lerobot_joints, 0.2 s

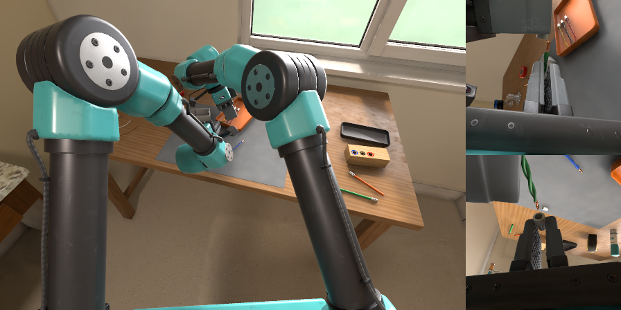R joints -27 58 70 -31 86 122, 687 -29 176, -19 -39 -90, 96 10 -25, 10. L joints -22 45 122 11 -59 88, 657 30 150, 93 -29 -22, -30 -27 -91, 4. Camera 48 -4 696, 66 -3 -75, -5 -100 0
{"right_j1.pos": -26.8, "right_j2.pos": 58.1, "right_j3.pos": 70.3, "right_j4.pos": -31.3, "right_j5.pos": 86.3, "right_j6.pos": 122.2, "right_grip.pos": 11, "left_j1.pos": -22.1, "left_j2.pos": 45.4, "left_j3.pos": 121.8, "left_j4.pos": 11.2, "left_j5.pos": -59.5, "left_j6.pos": 87.6, "left_grip.pos": 5}

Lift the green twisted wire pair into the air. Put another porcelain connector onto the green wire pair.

{"right_j1.pos": -26.8, "right_j2.pos": 58.3, "right_j3.pos": 71.5, "right_j4.pos": -33.0, "right_j5.pos": 86.1, "right_j6.pos": 123.8, "right_grip.pos": 0, "left_j1.pos": -22.1, "left_j2.pos": 45.4, "left_j3.pos": 121.8, "left_j4.pos": 11.2, "left_j5.pos": -59.4, "left_j6.pos": 87.6, "left_grip.pos": 0}
